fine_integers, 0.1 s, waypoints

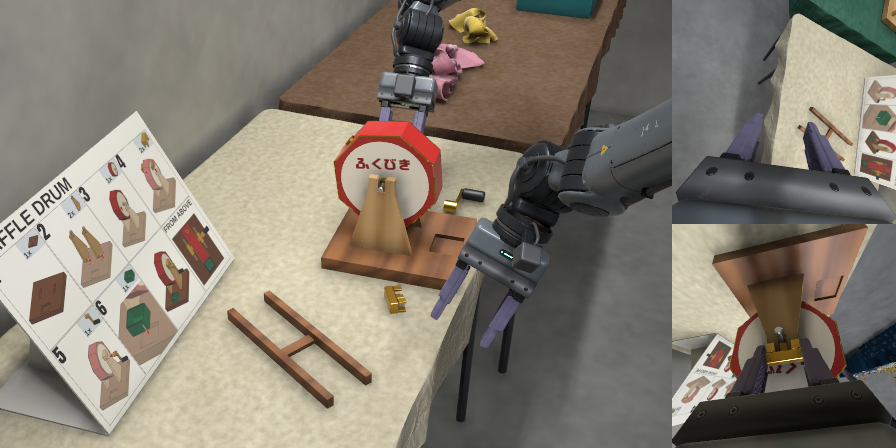R 347 -108 173, 17 63 -76, -97 26 0, 47. L 272 359 173, 44 21 -87, 87 -34 35, 58. Base. Camera 391 1131 814, 4 -84 -54, -100 -5 0
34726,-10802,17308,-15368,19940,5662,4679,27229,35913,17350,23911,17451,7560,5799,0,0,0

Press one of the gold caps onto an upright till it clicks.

34703,-10906,17292,-15370,19961,5682,6179,27235,35875,17371,23920,17393,7527,5798,-12,-31,1
